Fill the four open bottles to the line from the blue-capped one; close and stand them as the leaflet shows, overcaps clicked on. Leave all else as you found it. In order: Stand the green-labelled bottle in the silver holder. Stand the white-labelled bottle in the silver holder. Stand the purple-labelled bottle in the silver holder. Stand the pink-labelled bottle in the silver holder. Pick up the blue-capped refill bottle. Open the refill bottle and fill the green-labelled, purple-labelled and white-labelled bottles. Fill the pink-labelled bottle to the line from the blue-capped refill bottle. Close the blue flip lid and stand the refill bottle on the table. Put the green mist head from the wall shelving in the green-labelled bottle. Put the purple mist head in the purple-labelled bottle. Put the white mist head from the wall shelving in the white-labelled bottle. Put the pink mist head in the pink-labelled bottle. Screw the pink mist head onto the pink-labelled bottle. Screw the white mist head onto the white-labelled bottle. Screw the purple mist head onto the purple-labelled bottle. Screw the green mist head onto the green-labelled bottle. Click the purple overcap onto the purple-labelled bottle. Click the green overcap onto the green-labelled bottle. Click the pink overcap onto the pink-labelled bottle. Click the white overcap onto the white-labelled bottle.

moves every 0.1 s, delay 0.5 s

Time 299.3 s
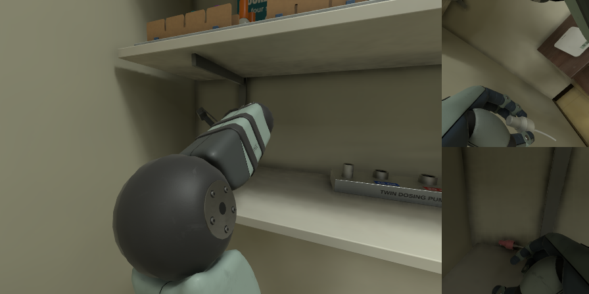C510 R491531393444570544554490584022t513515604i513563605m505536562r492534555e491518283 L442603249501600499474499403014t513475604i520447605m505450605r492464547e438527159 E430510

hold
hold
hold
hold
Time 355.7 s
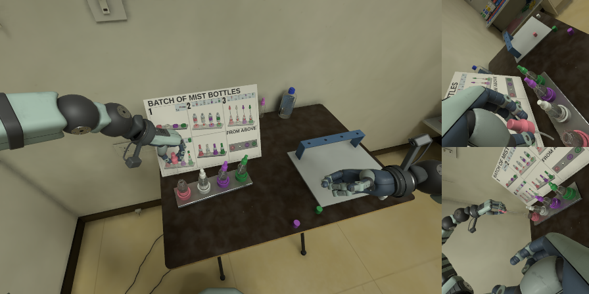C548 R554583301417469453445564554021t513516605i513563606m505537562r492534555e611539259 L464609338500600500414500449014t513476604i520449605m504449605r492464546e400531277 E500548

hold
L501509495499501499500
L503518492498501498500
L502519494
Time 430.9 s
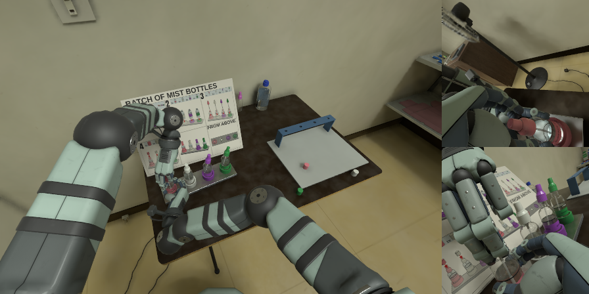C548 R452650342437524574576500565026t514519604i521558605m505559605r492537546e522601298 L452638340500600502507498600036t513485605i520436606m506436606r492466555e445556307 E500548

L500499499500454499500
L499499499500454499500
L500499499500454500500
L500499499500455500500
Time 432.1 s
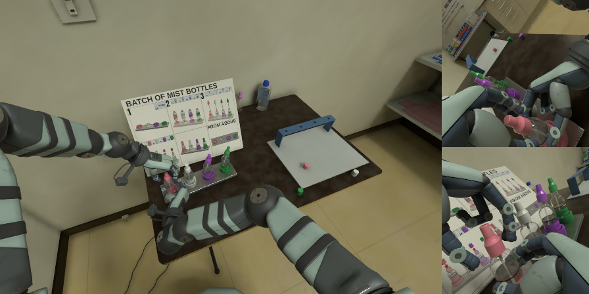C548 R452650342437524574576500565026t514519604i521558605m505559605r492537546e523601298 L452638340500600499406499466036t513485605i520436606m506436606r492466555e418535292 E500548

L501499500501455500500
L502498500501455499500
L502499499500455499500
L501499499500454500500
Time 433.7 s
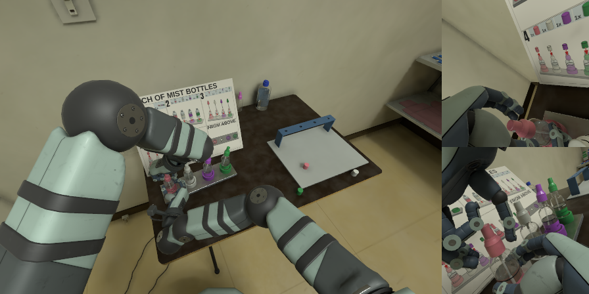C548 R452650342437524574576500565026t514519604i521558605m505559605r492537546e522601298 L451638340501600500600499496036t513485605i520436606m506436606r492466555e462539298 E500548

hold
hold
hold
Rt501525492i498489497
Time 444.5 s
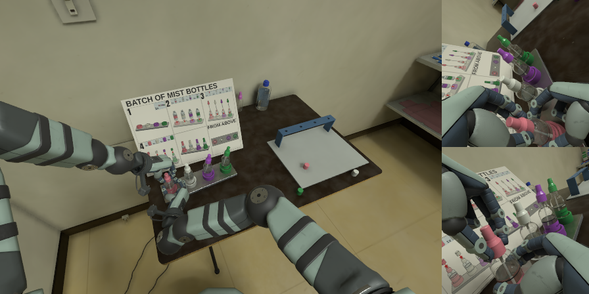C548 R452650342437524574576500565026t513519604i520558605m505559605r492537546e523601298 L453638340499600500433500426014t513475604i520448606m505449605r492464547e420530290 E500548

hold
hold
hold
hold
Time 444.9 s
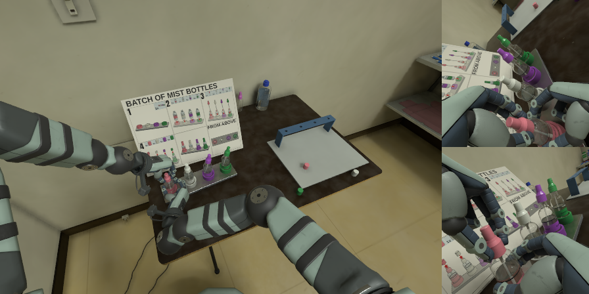C548 R452650342437524574576500565026t513519604i520558605m505559605r492537546e523601298 L453638340499600500433500426014t513475604i520448606m505449605r492464547e420530290 E500548

hold
hold
hold
hold
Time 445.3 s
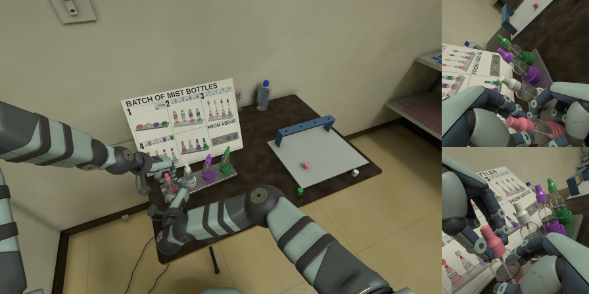C548 R452650342437524574576500565026t513519604i520558605m505559605r492537546e523601298 L453638340499600500433500426014t513475604i520448606m505449605r492464547e420530290 E500548

hold
hold
hold
hold
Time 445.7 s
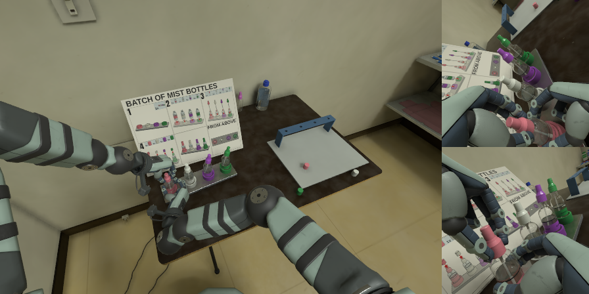C548 R452650342437524574576500565026t513519604i520558605m505559605r492537546e523601298 L453638340499600500433500426014t513475604i520448606m505449605r492464547e420530290 E500548

hold
hold
hold
hold
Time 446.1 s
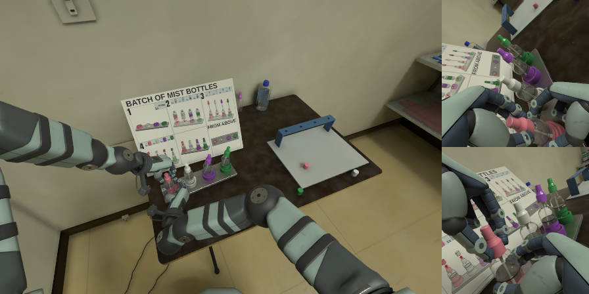C548 R452650342437524574576500565026t513519604i520558605m505559605r492537546e523601298 L453638340499600500433500426014t513475604i520448606m505449605r492464547e420530290 E500548

hold
hold
hold
Rt503525491m500489497 L500499499500506500500t498477491i498515494
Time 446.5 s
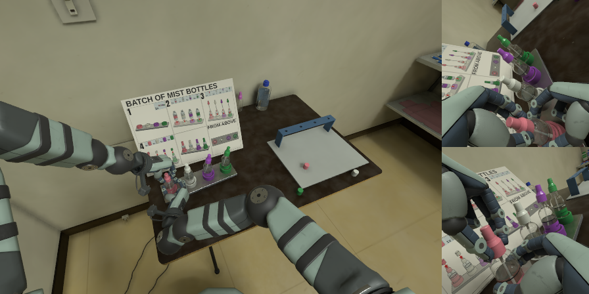C548 R452650342437524574576500565026t513519604i520558605m505559605r492537546e523601298 L453638340499600500433500426014t513475604i520448606m505449605r492464547e420530290 E500548

L500499499500514500500
L501500499500518500500
L501500499500519500500
L501499499500519500500
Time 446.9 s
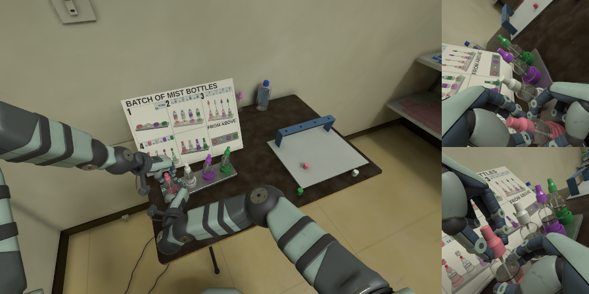C548 R452650342437524574576500565026t513519604i520558605m505559605r492537546e523601298 L453638340499600500433500426014t513475604i520448606m505449605r492464547e420530290 E500548

L501499499500519500500
L501499498500513500500
hold
hold
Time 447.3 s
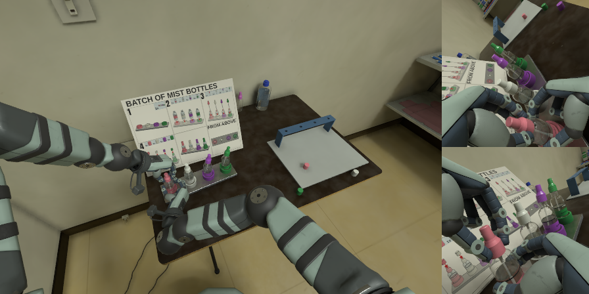C548 R452650342437524574576500565026t514519604i520558605m506559605r492537546e523601298 L453638340500600500419500441013t513475604i520448606m505449605r492464547e419532291 E500548

hold
hold
hold
hold
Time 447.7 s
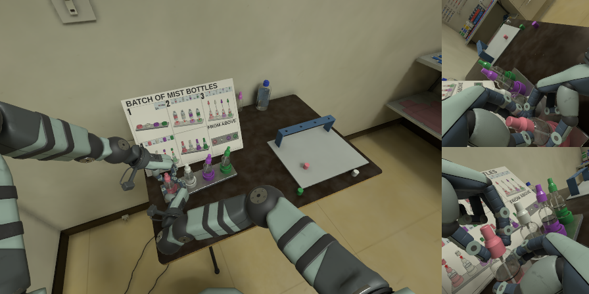C548 R452650342438524574576500564026t514520604i520557605m506559605r492537546e523601298 L453638340500600501409500459013t513475604i520448606m505449605r492464547e419534292 E500548

hold
hold
hold
hold
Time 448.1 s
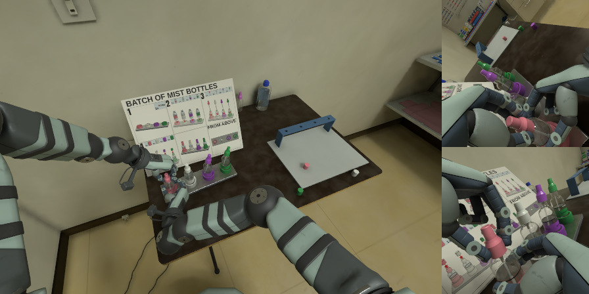C548 R452650342438524574577500564026t514520604i520557605m506558605r492537546e523601298 L453638340500600501409500459013t513475604i520448606m505449605r492464547e419534292 E500548

hold
hold
hold
hold
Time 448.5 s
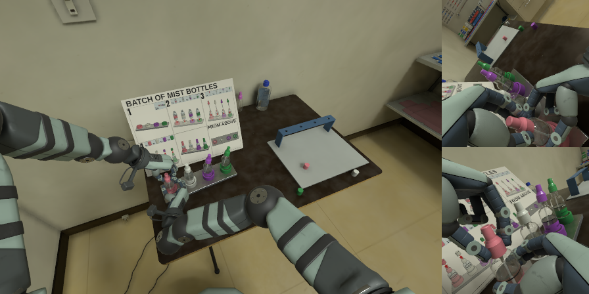C548 R452650342438524574577500564026t514520604i520557605m506558605r492537546e523601298 L453638340500600501409500459013t513475604i520448606m505449605r492464547e419534292 E500548

Rt501525491i498490497
hold
hold
hold
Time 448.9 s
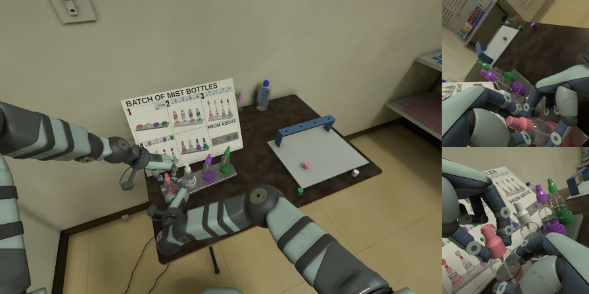C548 R452650342438524574577500564026t514520604i520557605m506558605r492537546e523601298 L453638340500600500409500459013t513475604i520448606m505449605r492464547e419534292 E500548

hold
hold
hold
hold
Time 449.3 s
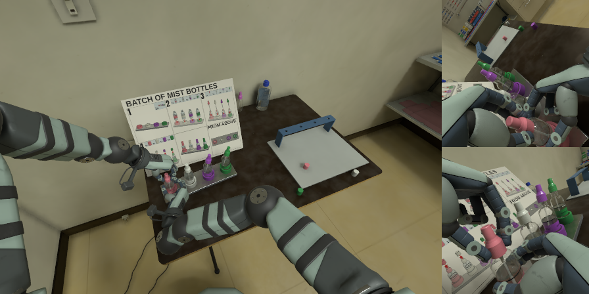C548 R452650342438524574577500564026t514520604i519557605m506558605r492537546e523601298 L453638340500600500409500459013t513475604i520448606m505449605r492464547e419534292 E500548

hold
hold
hold
hold
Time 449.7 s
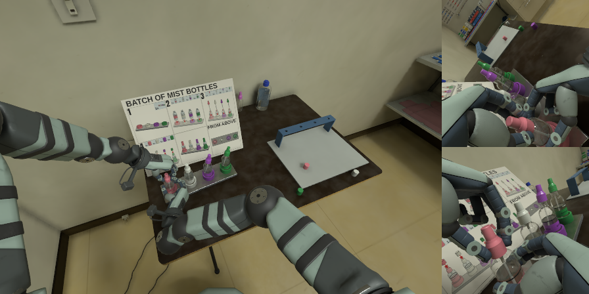C548 R452650342438524574577500564026t514520604i519557605m506558605r492537546e523601298 L453638340500600500409500459013t513475604i520448606m505449605r492464547e419534292 E500548

hold
hold
hold
Rt500525491
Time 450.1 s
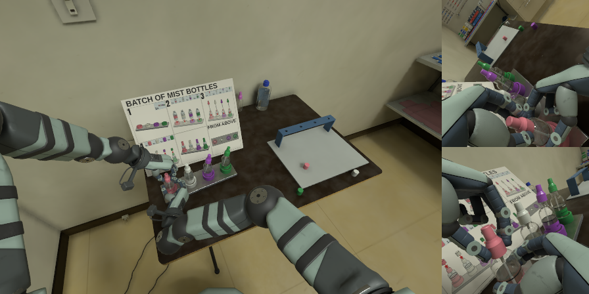C548 R452650342438524574577500564026t514520604i519557605m506558605r492537546e523601298 L453638340500600500409500459013t513475604i520448606m505449605r492464547e419534292 E500548

Ri500491497
hold
hold
hold
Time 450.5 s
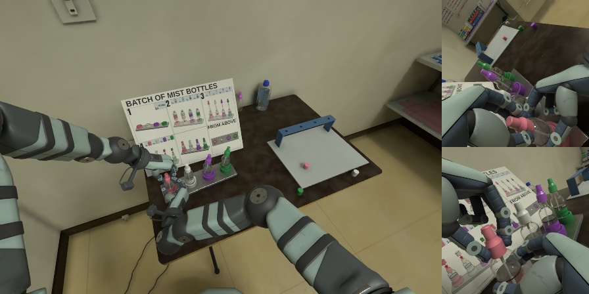C548 R452650342438524574577500564026t514520604i519557605m506558605r492537546e523601298 L453638340500600500409500459013t513475604i520448606m505449605r492464547e419534292 E500548

hold
hold
hold
hold
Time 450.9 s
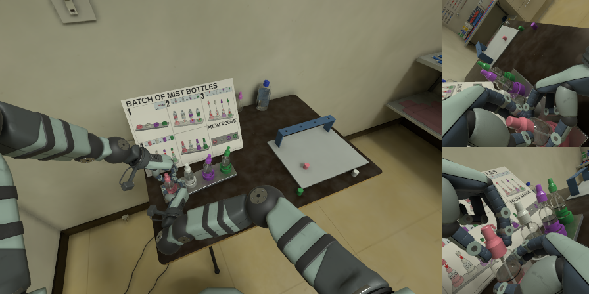C548 R452650342438524574577500564026t513520604i520557604m506558605r492537546e523601298 L453638340500600500409500459013t513475604i520448606m505449605r492464547e419534292 E500548

hold
hold
hold
hold
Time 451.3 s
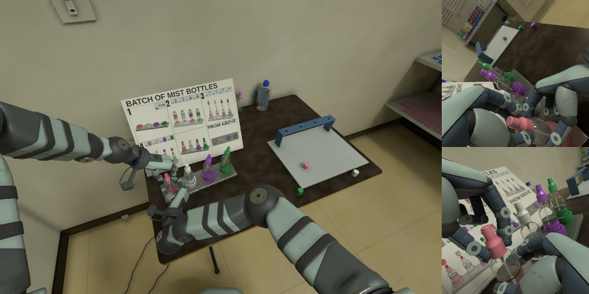C548 R452650342438524574577500564026t513520604i520557604m506558605r492537546e523601298 L453638340500600500409500459013t513475604i520448606m505449605r492464547e419534292 E500548

Li497516493
hold
hold
hold
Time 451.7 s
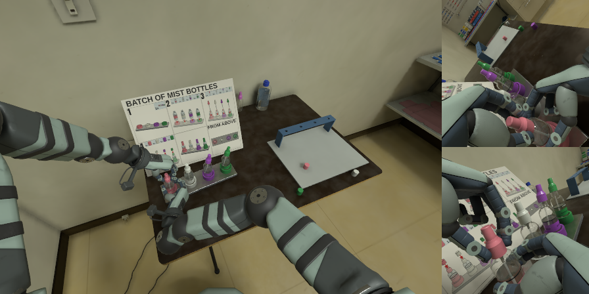C548 R452650342438524574577500564026t513520604i520557604m506558605r492537546e523601298 L453638340500600500409500459013t513475604i520448606m505449605r492464547e419534292 E500548

hold
hold
hold
Rt501525491i499492498m499489496
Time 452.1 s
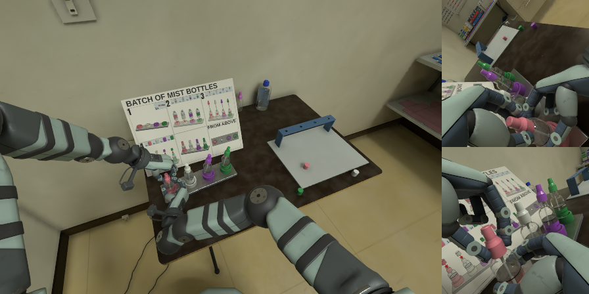C548 R452650342438524574577500564026t513520604i520557604m506558605r492537546e523601298 L453638340500600500409500459013t513475604i520448605m505449605r492464547e419534292 E500548

hold
hold
hold
hold
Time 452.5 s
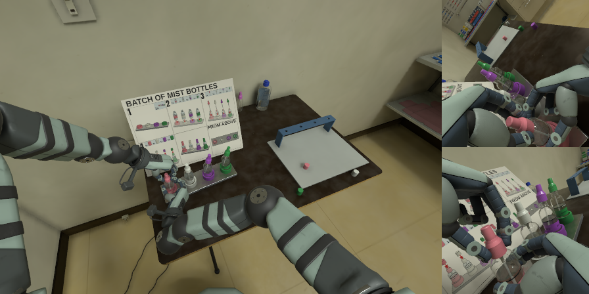C548 R452650342438524574577500564026t513520604i520557604m506558605r492537546e523601298 L453638340500600500409500459013t513475604i520448605m505449605r492464547e419534292 E500548

hold
hold
Rt500517495i500495499m499493498 Lt498485495i498511496m500507497
R502499498t500504499i500499500m500498500 Lt499496499i500503499m500502499
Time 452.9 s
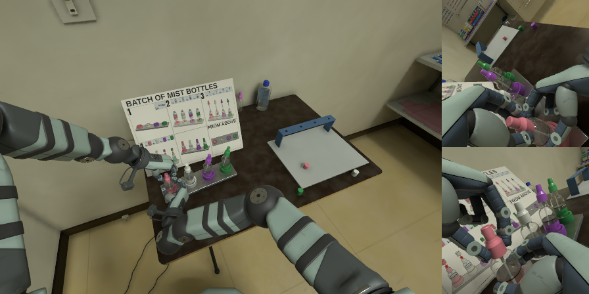C548 R452650342438524574577500564026t513520604i520557604m506558605r492537546e523601298 L453638340500600501409500459013t513475604i520448605m505449605r492464547e419534292 E500548

Rt500499500i500501500m500501500 Lt500501500i500499500m500499500
R502499498
Ri500501500m500501500 Lt499500500m500499500
Rt500500499i500501500m500501500 Lt499501500i500499500m500499500
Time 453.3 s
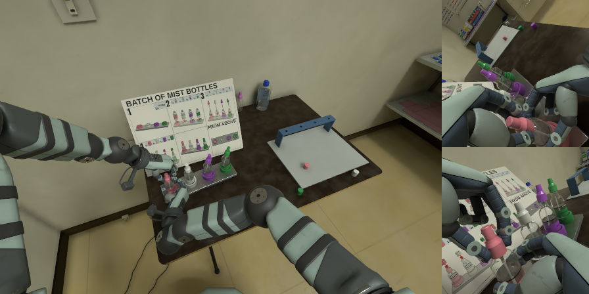C548 R452650342438524574577500564026t513520604i520557604m506558605r492537546e523601298 L453638340500600500409500459013t513475604i520448605m505449605r492464547e419534292 E500548

Rt500497500i500504500m500503500 Lt499503500i500497500m500496500
Rt500492500i500508501m500507500r500499503 Lt499507499i500492499m500490499r500501503
Rt500490500i500511501m500510500r500499504 Lt499510500i500490500m500488500r500502505
Rt500490500i500512500m500511500r500499504 Lt500510500i500489500m500488500r500502506
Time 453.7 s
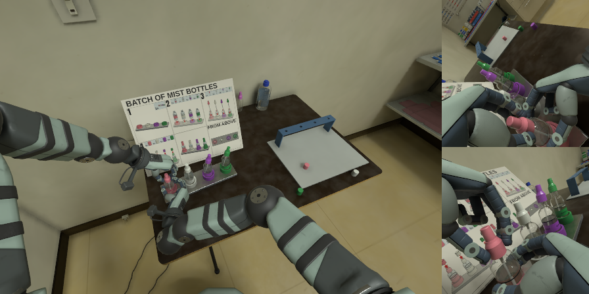C548 R452650342437524574576500565030t513517605i520559605m506560605r492537546e523601298 L453638340500600500409500459017t514477604i520446606m505448605r492464547e419534292 E500548

Rm500507500r500499505 Lt500511500i500490500m500489500r500501505
Rt499497500i500503500r500499504 Lt500507500i500493500
Rr500499504 Lr500500502
Ri500499500 Li500498500
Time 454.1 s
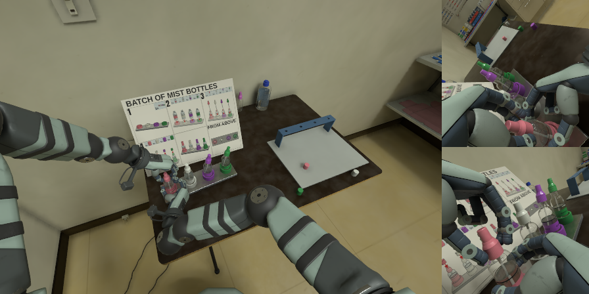C548 R452650341437524574576500565037t513514604i520563605m506564605r492536547e523601298 L453638340500600500409500460024t513480604i520443606m505444605r492464548e419534292 E500548

hold
hold
hold
L501498499
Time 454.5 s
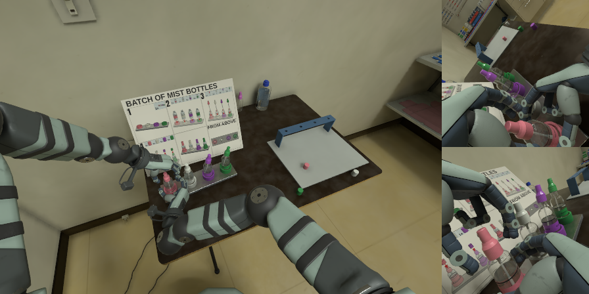C548 R452650341437524574576500565057t513505604i520575605m506574605r492535553e523601298 L453638340500600500409500460049t512492604i520430605m505430605r492466554e419534292 E500548

R501499498
R502499498 L501498499
hold
hold
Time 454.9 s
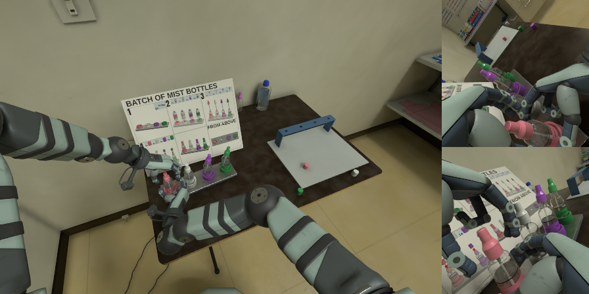C548 R452650341437524574576500565057t512504604i520573605m506574605r492534555e523601298 L453638340500600500409500460053t512493604i520428606m505428605r492466555e419534292 E500548

R504497495 L500494499500497500500
R514493483 L500483499500489500500
R529489476500499500500 L503472500500479500500
R546489483500497500500 L510468502500469500500
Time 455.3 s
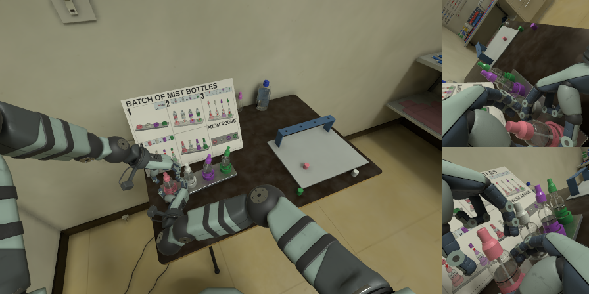C548 R453650341437524574576500565057t512504604i520573605m506574605r492534555e523601298 L453638340500600500409500460053t512493604i520428606m505428605r492466555e419534292 E500548

R556492495500494500500 L519471507500461500500
R552497506500493500500 L530484513500457500500
R540499511500495500500 L535497516500456499500
R521500507 L530509513500457499500
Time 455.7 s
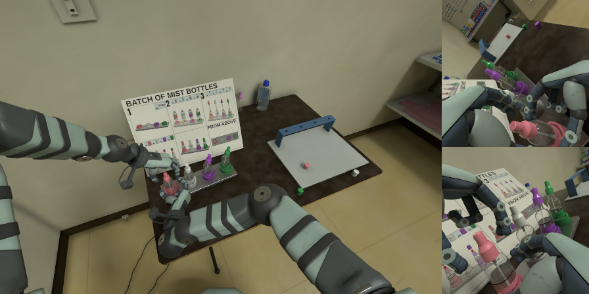C548 R455649338437525574576500565057t512504604i520573605m506574605r492534555e526601299 L453635340500600500412500453053t512493604i520428606m505428605r492466555e419531289 E500548

R506500501500499500500 L521513508501462499500
L511508503501478500500
L503502500501493500500
hold
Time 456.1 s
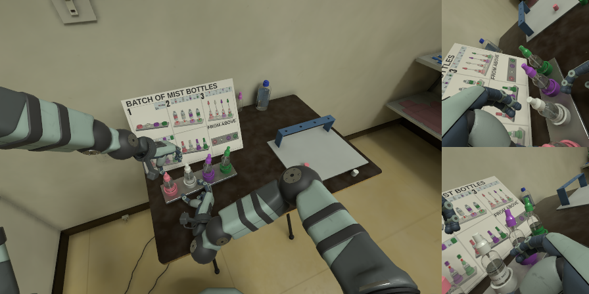C548 R475645335431524569571500571057t512504604i520573605m506574605r492534555e542591307 L460624344500600499449499414053t512493604i520428606m505428605r492466555e430520284 E500548

R500499500
hold
hold
hold
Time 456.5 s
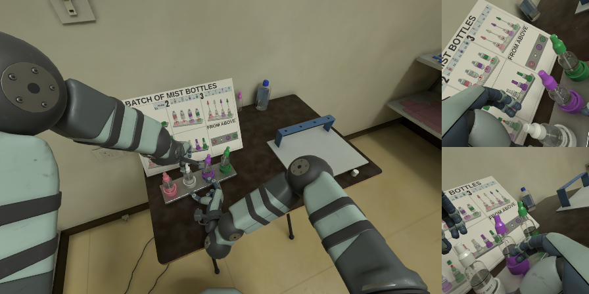C548 R480645337430524567569500573057t512504604i520573605m506574605r492534555e544586307 L468628348500600500497500400053t512493604i520428606m505428605r492466555e450521287 E500548

hold
hold
hold
R501499499
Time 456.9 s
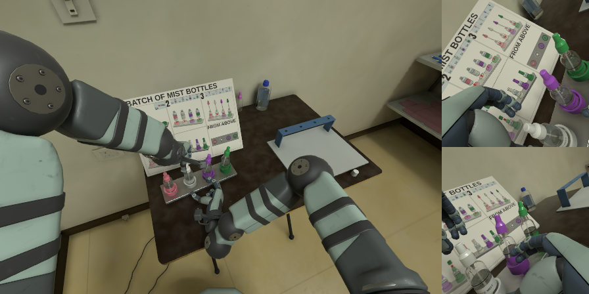C548 R480645337430524567569500572057t512504604i520573605m506574605r492534555e544586308 L469628348500600500498500400053t512493604i520428606m505428605r492466555e451522287 E500548

hold
hold
hold
hold
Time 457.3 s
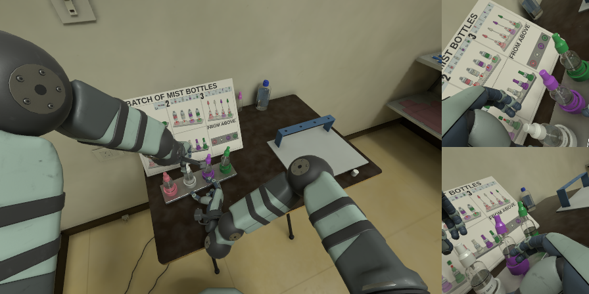C548 R480645337430524567569500572057t512504604i520573605m506574605r492534555e544586308 L469628348500600500498500400053t512493604i520428605m505428605r492466555e451522287 E500548

hold
hold
hold
hold
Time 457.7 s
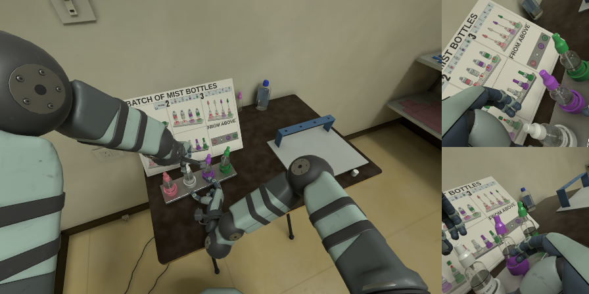C548 R480645337430524567569500572057t512504604i520573605m506574605r492534555e544586308 L469628348500600500498500400053t512493604i520428605m505428605r492466555e451522287 E500548

hold
hold
hold
hold
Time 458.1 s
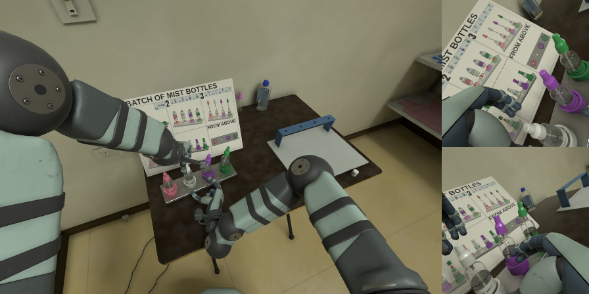C548 R480645337430524567569500572057t512504604i520573605m506574605r492534555e544586308 L469628348500600500498500400053t512493604i520428605m505428605r492466555e451522287 E500548

hold
hold
hold
hold
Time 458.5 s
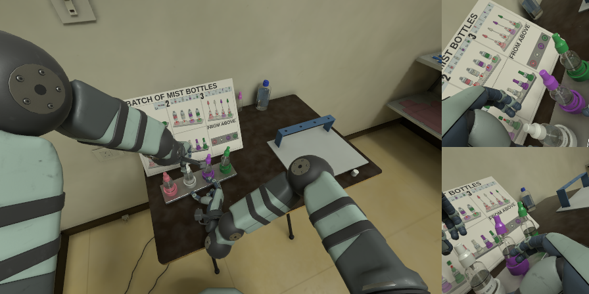C548 R480645337430524567569500572057t512504604i520573605m506574605r492534555e544586308 L469628348500600500498500400053t512493604i520428606m505428605r492466555e451522287 E500548

hold
hold
hold
hold
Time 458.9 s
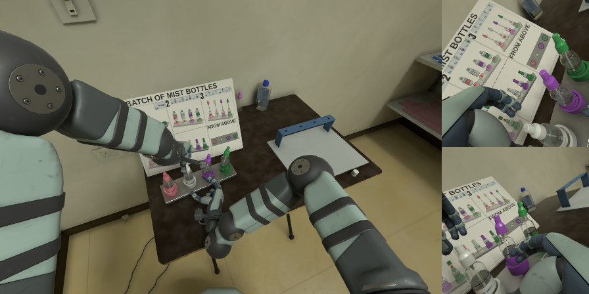C548 R480645337430524567569500572057t512504604i520573605m506574605r492534555e544586308 L469628348500600500498500400053t512493604i520428605m505428605r492466555e451522287 E500548

hold
hold
hold
hold
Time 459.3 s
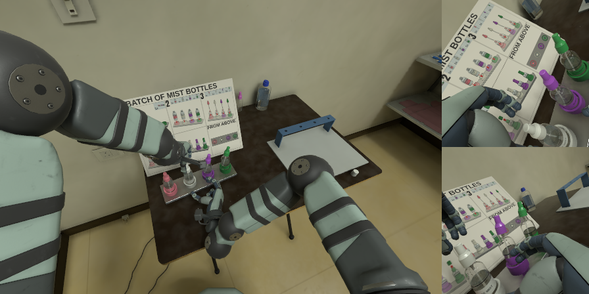C548 R480645337430524567569500572057t512504604i520573605m506574605r492534555e544586308 L469628348500600500498500400053t512493604i520428605m505428605r492466555e451522287 E500548

hold
hold
hold
hold
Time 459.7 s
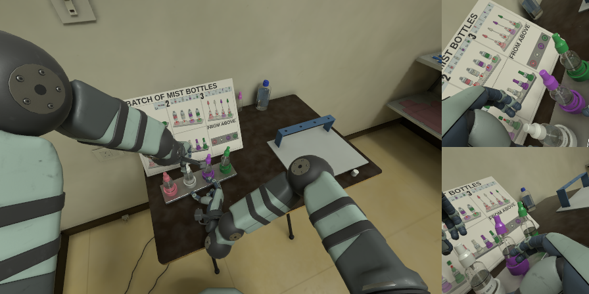C548 R480645337430524567569500572057t512504604i520573605m506574605r492534555e544586308 L469628348500600500498500400053t512493604i520428606m505428605r492466555e451522287 E500548

hold
hold
hold
hold
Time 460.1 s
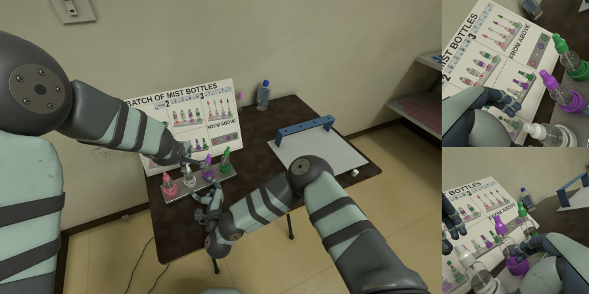C548 R480645337430524567569500572057t512504604i520573605m506574605r492534555e544586308 L469628348500600500498500400053t512493604i520428605m505428605r492466555e451522287 E500548

hold
hold
hold
hold
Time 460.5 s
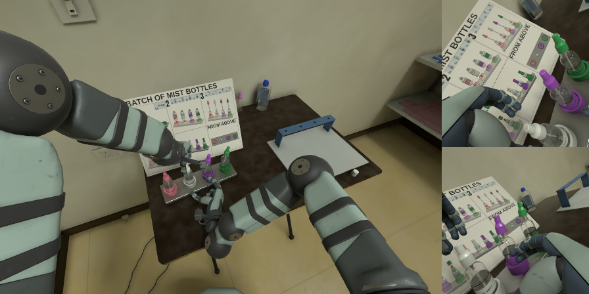C548 R480645337430524567569500572057t512504604i520573605m506574605r492534555e544586308 L469628348500600500498500400053t512493604i520428605m505428605r492466555e451522287 E500548

hold
hold
hold
hold
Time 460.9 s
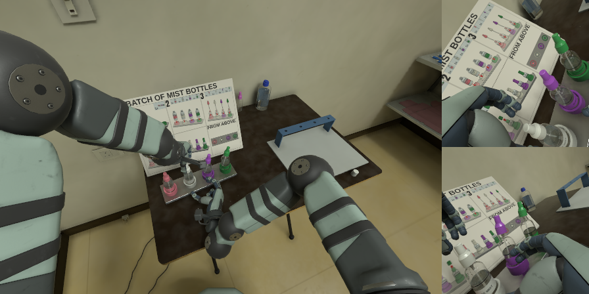C548 R480645337430524567569500572057t512504604i520573605m506574605r492534555e544586308 L469628348500600500498500400053t512493604i520428606m505428605r492466555e451522287 E500548

hold
hold
hold
hold
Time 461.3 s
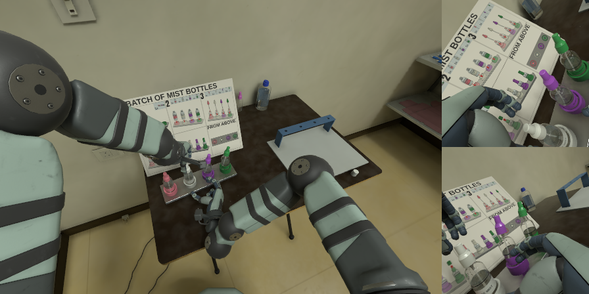C548 R480645337430524567569500572057t512504604i520573605m506574605r492534555e544586308 L469628348500600500498500400053t512493604i520428605m505428605r492466555e451522287 E500548

hold
hold
hold
hold
